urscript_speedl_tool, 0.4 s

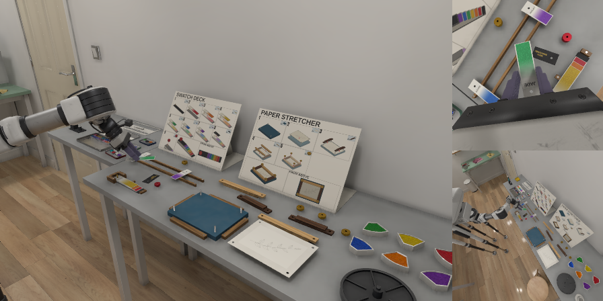R -394 594 1310, 57 82 5, 8 0 -100, 33. Base. Camera 680, -1 41 91, 100 3 0

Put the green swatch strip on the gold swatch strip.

speedl(in_tool([-0.044, 0.052, -0.020, -0.39, 0.00, 0.58]), a=5)
rq_move(253)
set_base([0.000, 0.000, 0.000])
